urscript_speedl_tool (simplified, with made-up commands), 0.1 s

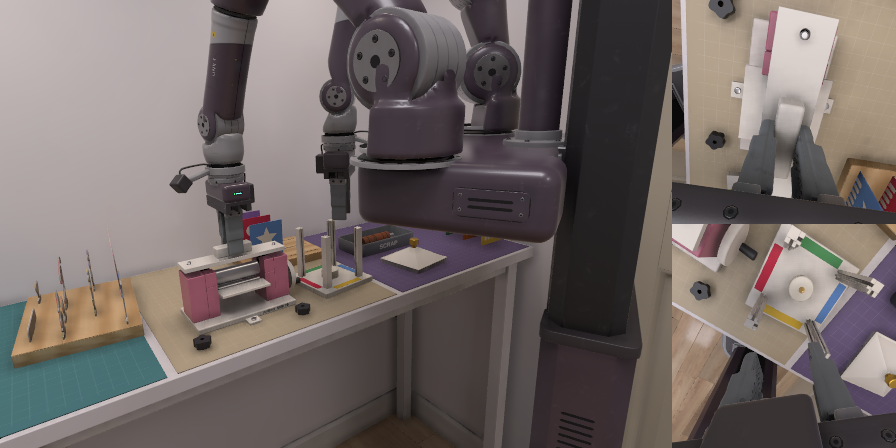R 4 218 871, 0 100 0, 17 0 99, 44. L -202 258 784, -1 100 0, -58 -1 82, 19. Base. Camera 388, -1 27 96, 100 3 0

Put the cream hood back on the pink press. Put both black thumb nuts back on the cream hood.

right: speedl(in_tool([0.003, -0.003, 0.000, 0.00, 0.00, 0.00]), a=5)
right: rq_move(135)
left: speedl(in_tool([-0.008, -0.002, 0.006, 0.00, 0.00, 0.00]), a=5)
left: rq_move(254)
set_base([0.000, 0.000, 0.00])
